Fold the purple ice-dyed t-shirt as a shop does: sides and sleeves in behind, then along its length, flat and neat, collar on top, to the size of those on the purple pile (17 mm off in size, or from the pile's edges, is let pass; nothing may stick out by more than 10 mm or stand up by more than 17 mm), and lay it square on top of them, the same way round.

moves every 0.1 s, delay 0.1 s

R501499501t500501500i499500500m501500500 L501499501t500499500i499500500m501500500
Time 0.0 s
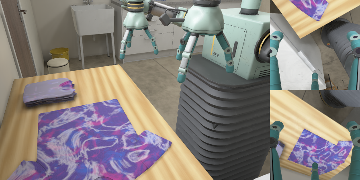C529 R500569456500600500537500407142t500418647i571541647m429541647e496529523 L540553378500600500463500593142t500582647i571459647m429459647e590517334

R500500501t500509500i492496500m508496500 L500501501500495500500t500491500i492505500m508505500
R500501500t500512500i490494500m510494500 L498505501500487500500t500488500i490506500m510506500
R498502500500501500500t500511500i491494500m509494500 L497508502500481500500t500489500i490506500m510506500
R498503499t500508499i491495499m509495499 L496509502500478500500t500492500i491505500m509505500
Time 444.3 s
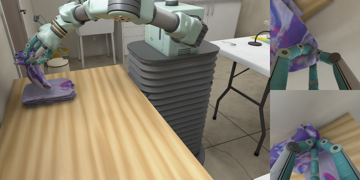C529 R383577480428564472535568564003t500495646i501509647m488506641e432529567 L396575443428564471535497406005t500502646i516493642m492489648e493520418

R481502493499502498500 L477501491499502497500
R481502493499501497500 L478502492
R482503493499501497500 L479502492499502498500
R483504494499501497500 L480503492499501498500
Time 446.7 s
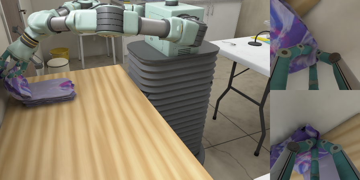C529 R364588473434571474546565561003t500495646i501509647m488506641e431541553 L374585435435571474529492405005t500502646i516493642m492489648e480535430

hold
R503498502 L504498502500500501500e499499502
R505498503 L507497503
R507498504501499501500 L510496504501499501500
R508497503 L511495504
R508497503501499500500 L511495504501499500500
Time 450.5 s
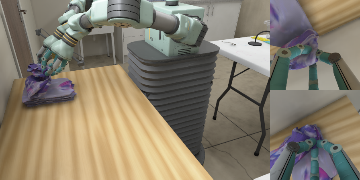C529 R389594483439576476540555574003t500495646i501509647m488506641e431534566 L410590450439575475540503409005t500502646i516493642m492489648e493524416

R506503503501499500500 L509505503501499499500
R506503503 L508505502
R505502502501499500500 L507504503
R504501502 L505502502501500500500
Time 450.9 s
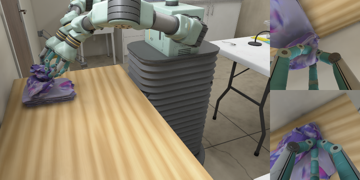C529 R391596484440576476539554575003t500495646i501509647m488506641e431534566 L412593451440576476542504409005t500502646i516493642m492489648e493524416

R502500501
hold
hold
hold
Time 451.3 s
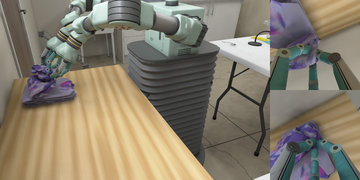C529 R392597484440576476538553575003t500495646i501509647m488506641e431534566 L413593451440576476542505409005t500502646i516493642m492489648e493525415

hold
L501499500
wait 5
R502500501 L502500501
R503501501 L503502502
R504503502500500499500 L504505502
R504504502 L505506502500500499500
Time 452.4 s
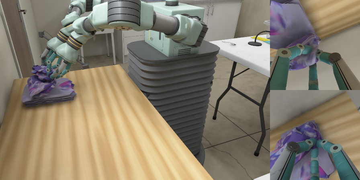C529 R392597484440576476538553575003t500495646i501509647m488506641e431535566 L413594451440576476542505409005t500502646i516493642m492489648e493525415

R504505503 L505506502
R504505502 L505506502500501499500
R504505503499501499500 L505506503
R505505502 L505507502500501499500
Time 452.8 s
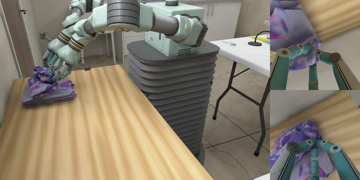C529 R393599485441577476539553575003t500495646i501509647m488506641e430536567 L415597452441577477541504409005t500502646i516493642m492489648e492526415

R505505503 L505507502e496511500
R505505502500500499500 L505508502500500499500e496515498
R504505503 L505508502500500499500e497517496
R504506502 L504508502e497515497
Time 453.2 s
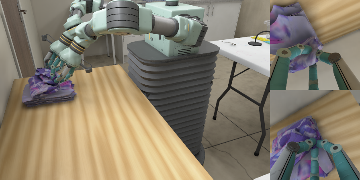C529 R394602485442578476540553575003t500495646i501509647m488506641e430537568 L416600453442578477541504409005t500502646i516493642m492489648e492529415

R504506502501500499500 L504509502500500499500
R504506502 L503508502
R503505502 L503508502500500499500
R502505502 L502507501
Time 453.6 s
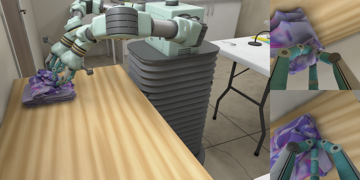C529 R395604486443578477541552575003t500495646i501509647m488506641e430538567 L417603453442578477541503409005t500502646i516493642m492489648e491533414

R501504502 L501506501
R501503502500501499500 L500505500
R500502502 L499504500500501500500
R499502501 L498503500
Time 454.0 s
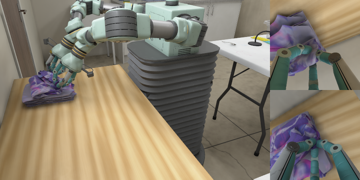C529 R396606487443579477541552575003t500495646i501509647m488506641e430539568 L417606453443579477541503409005t500502646i516493642m492489648e490535414

R498502500499501500500 L497502499
L496502499499500500500
R498500500 L495501499
R498500500 L495501499499501499500
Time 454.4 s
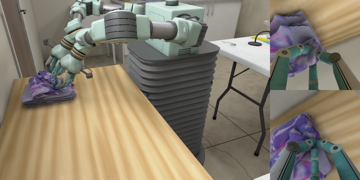C529 R395607486443579477542552574003t500495646i501509647m488506641e430540568 L416607453443579477540503409005t500502646i516493642m492489648e490536414

R498500500 L496500499
R498500500499501500500 L496500498
R498500500 L496499498
R498500500 L496499498499501500500
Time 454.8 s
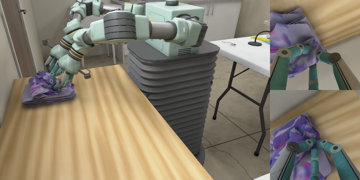C529 R394607486443579477543553574003t500495646i501509647m488506641e429541568 L414607453443579477540502408005t500502646i516493642m492489648e489536415

R498499500 L496499499
R498499500 L496500499
R498499500 L496500499
L497499499
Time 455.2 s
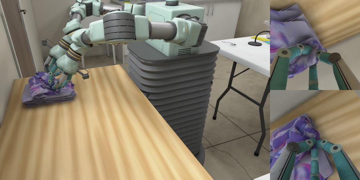C529 R393607486443579477543553573003t500495646i501509647m488506641e429541568 L412607452443579477539501408005t500502646i516493642m492489648e489537415

L498499499
R500499500
hold
hold
hold
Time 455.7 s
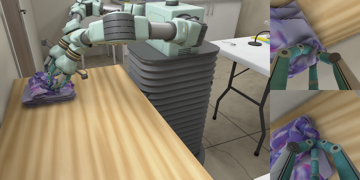C529 R393607486443579477543553573003t500495646i501509647m488506641e429541568 L411607452443579477539501408005t500502646i516493642m492489648e489537415

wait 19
L501499500
R501497500 L502497500
R501496500499501501500 L503495501499500501500
R501494500 L504492501
R501494501 L504491502499500502500
R501492501500500501500 L504489502
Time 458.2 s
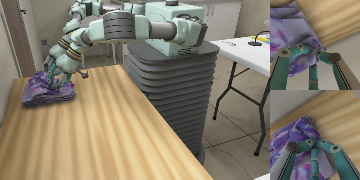C529 R393606486442578477543554572003t500495646i501509647m488506641e429541568 L412606452442578477539501408005t500502646i516493642m492489648e489536415

R502492501500500502500 L505489502499500502500
R502491500499500502500 L504488501499500502500
R501491500499500502500 L504488501
R500489500499500502500 L502486501499500502500
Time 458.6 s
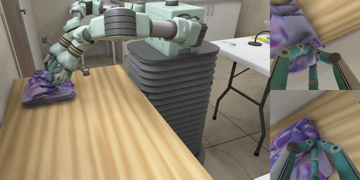C529 R393604486441577476542555572003t500495646i501509647m488506641e430540568 L413603452441577476539501408005t500502646i516493642m492489648e490534415

R500488500499500502500 L502484501499501502500e502491501
R499486500499501502500 L500483500499501503500e502490502
R499484500498501503500 L499482499498501503500
R498483500498501503500 L497482499498501503500
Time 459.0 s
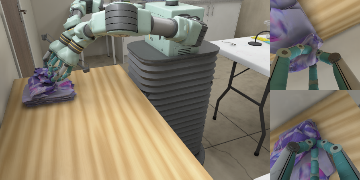C529 R392600486439575476541557571003t500495646i501509647m488506641e430538568 L413597453438575475538501407005t500502646i516493642m492489648e491531415

R498483499498501503500 L496481498498501503500
R496482499498501503500 L495480498498501503500
R496481499498501503500 L494480497498501503500
R496481499497501503500 L493480497497501503500
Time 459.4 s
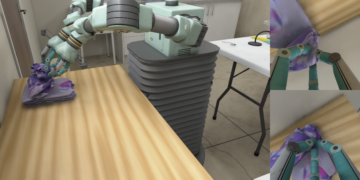C529 R391594485436572474540560569003t500495646i501509647m488506641e430535569 L411591452436572474537500407005t500502646i516493642m492489648e492527415

R496481499497501503500 L492481497497501503500
R496482499497501504500 L491482497498501504500
R496482499498501504500 L491483497498501504500
R497483499498501504500 L492485496498501504500
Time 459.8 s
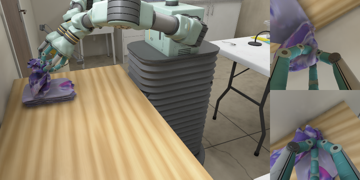C529 R389588485433569473538564567003t500495646i501509647m488506641e431533570 L408585451433569473536498407005t500502646i516493642m492489648e492525416

R497484498498501503500 L492485496497501503500
R497485499498501503500 L492487496497501503500
R497486499498501503500 L492487497498501503500
R498487499498501503500 L492489497498501503500
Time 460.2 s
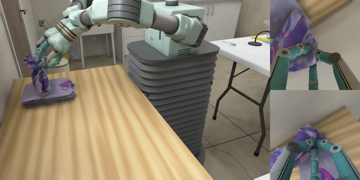C529 R388583484430566472537567565003t500495646i501509647m488506641e431531570 L404580449430565472535497406005t500502646i516493642m492489648e493523416

R498488499498501503500 L493489497498501503500
R498489499498501503500 L493490497498500503500e498499503
R498490500 L495491498498500503500e498499503
R499493500499500502500 L497494499e498499503
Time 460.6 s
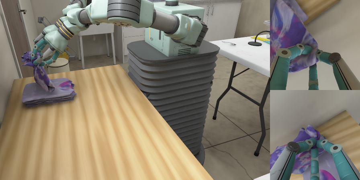C529 R386579484428563471535569563003t500495646i501509647m488506641e432530570 L401577448427562471534496406005t500502646i516493642m492489648e493523417

Le499501501
L500498500
hold
hold
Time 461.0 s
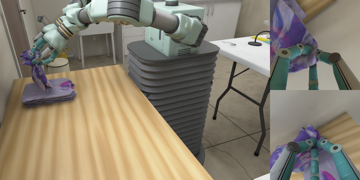C529 R386578484427562471534570562003t500495646i501509647m488506641e432529570 L400576447427561470534495406005t500502646i516493642m492489648e493522417

hold
hold
hold
hold
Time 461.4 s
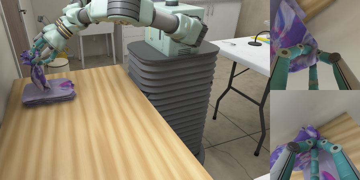C529 R386578484427562471534570562003t500495646i501509647m488506641e432529570 L400576447427561470534495406005t500502646i516493642m492489648e493522418

hold
hold
R498498499499500500500 L497498498500501500500
R495498498499501500500 L493498496
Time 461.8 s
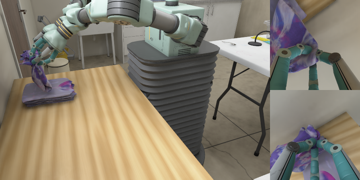C529 R386578484427562471534570562003t500495646i501509647m488506641e432529570 L400576448427561470534495406005t500502646i516493642m492489648e493522418

R491498497 L488498495499501500500
R490499496499501500500 L486498494
R488499495 L485497494499501500500
R488499495498501500500 L484497493499501501500
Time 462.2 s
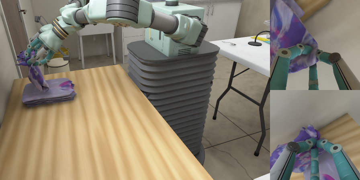C529 R382578482427562471535571561003t500495646i501509647m488506641e432530569 L396576446427561471533495406005t500502646i516493642m492489648e491523418

R488499495 L484497493499501501500
R487499495498501501500 L483498493498501501500
R486500494e499506490 L482498493498501500500
R485500494498501501500 L482498493498502500500
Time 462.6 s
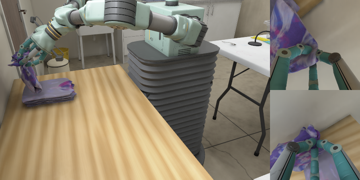C529 R377578480426561471536572559003t500495646i501509647m488506641e431532567 L389575443426561471532493406005t500502646i516493642m492489648e490526419

R485501494498501500500 L481498493e491507509
R485501494 L482498492
R485502493499501500500 L479498492499501501500
R484503494499501500500 L479499491498501500500
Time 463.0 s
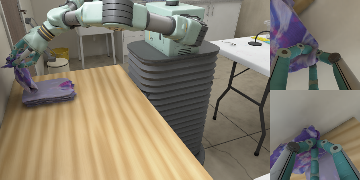C529 R372579478426560470536573558003t500495646i501509647m488506641e431534564 L383576441426561471530492405005t500501646i516494641m492489648e487527422

R484504494499501500500 L479500491
R485504495499501500500 L482501493499501500500
R488504495498501500500 L486501495499501501500
R490504496 L489502496i483506492
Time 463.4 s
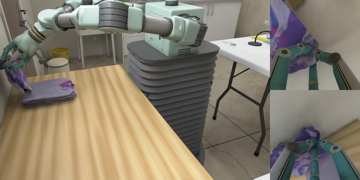C529 R366581476426560471537573557003t500495646i501509647m488506641e431537561 L376576438426561471529491405005t500501646i516495641m492489648e484531425

R492504497 L491504496498501500500
R493506498 L492504497
R495507498 L494505497
R497506498 L496506498
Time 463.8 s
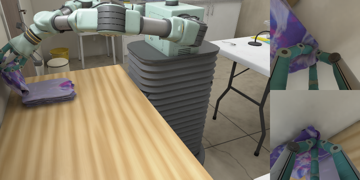C529 R363583474426560470538574555003t500495646i501509647m488506641e430540558 L372578437426560471528489405005t500501646i516495641m492489648e482533427

R499505499 L499506499
R500506500 L500506500
R501506501 L501505500
R502506501 L501505501
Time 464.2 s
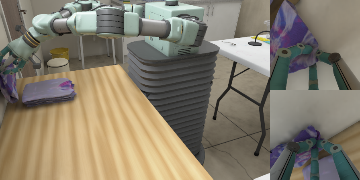C529 R362586474426560470538574555003t500495646i501509647m488506641e430542557 L371581436426560471528489405005t500501646i516495641m492489648e481535428

R502505501 L502505501
R502504501 L502504501
L502503500
hold
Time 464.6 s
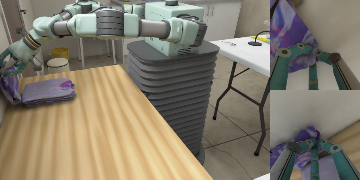C529 R362588474426560470538574555003t500495646i501509647m488506641e430543557 L371583436426560471528489405005t500501646i516495641m492489648e480537428

L502499500
hold
hold
hold
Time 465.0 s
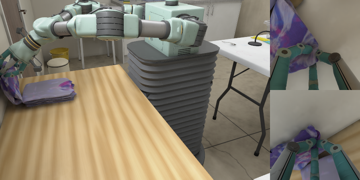C529 R362588474426560470538574555003t500495646i501509647m488506641e430544557 L371583436426560471528489405005t500501646i516495641m492489648e480537428

hold
L502497501
hold
hold
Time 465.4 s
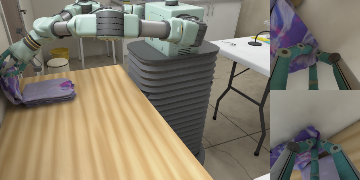C529 R362588474426560470538574555003t500495646i501509647m488506641e430544557 L371583436426560471528489405005t500501646i516495641m492489648e480537428

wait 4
R503500501500500499500 L504500501
R504502501 L506501501501499500500
R505503502501500499500 L507502502
R505503502 L508502502502499499500
